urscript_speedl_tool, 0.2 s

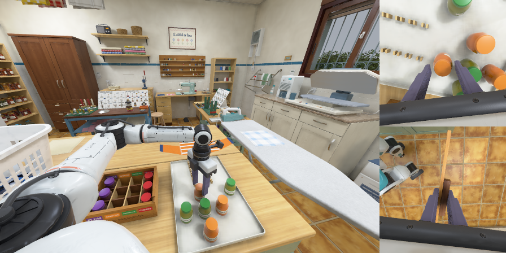R 402 247 -119, 0 100 0, 100 0 2, 19. L 45 470 395, 0 100 1, 56 0 -83, 57. Base. Head 46 25. Camera 543, 0 42 91, 100 0 0

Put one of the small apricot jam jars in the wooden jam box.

speedl(in_tool([0.000, 0.000, 0.000, 0.00, 0.00, 0.00]), a=5) # right
rq_move(255) # right
speedl(in_tool([0.000, 0.000, -0.005, 0.00, 0.00, 0.00]), a=5) # left
rq_move(255) # left
set_base([0.000, 0.000, 0.00])
set_head([0.00, 0.00])
